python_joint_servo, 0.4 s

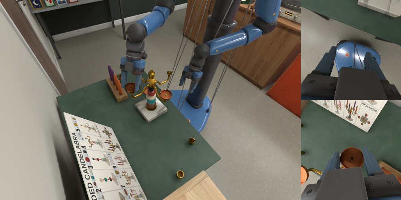R joints -35 31 66 2 -70 -5, 602 164 1010, 36 30 -88, 64 -77 0, 55. L joints -15 -34 112 -7 -65 28, 266 191 852, 26 5 -96, 17 -98 0, 68. Torso joints 826. Base. Camera 783 640 1519, -33 -55 -77, -86 51 0
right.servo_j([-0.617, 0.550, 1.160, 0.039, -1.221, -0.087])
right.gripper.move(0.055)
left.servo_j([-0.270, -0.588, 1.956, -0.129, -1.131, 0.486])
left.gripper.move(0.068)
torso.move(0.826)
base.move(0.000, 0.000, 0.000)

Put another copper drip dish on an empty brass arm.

right.servo_j([-0.617, 0.548, 1.156, 0.039, -1.215, -0.087])
right.gripper.move(0.045)
